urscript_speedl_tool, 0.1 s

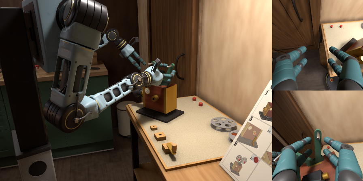R 131 239 987, 70 2 71, 61 49 -62, 31, tips 19 -23 131, 19 24 131, -19 23 131, -19 -23 131. L 12 248 1248, 64 76 7, 11 -1 -99, 57, tips 19 37 131, 19 -37 131, -19 -37 131, -19 37 131. Base. Camera 456, -1 31 95, 100 5 0

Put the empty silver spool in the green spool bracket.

speedl(in_tool([-0.001, -0.002, -0.068, 0.00, 0.00, 0.00]), a=5) # right
rq_move(186) # right
set_thumb([0.000, 0.000, 0.000]) # right
set_index([0.000, 0.000, 0.000]) # right
set_middle([0.000, 0.000, 0.000]) # right
set_ring([0.000, 0.000, 0.000]) # right
speedl(in_tool([0.000, 0.000, 0.000, 0.00, 0.00, 0.00]), a=5) # left
rq_move(123) # left
set_thumb([0.000, 0.000, 0.000]) # left
set_index([0.000, 0.000, 0.000]) # left
set_middle([0.000, 0.000, 0.000]) # left
set_ring([0.000, 0.000, 0.000]) # left
set_base([0.000, 0.000, 0.00])
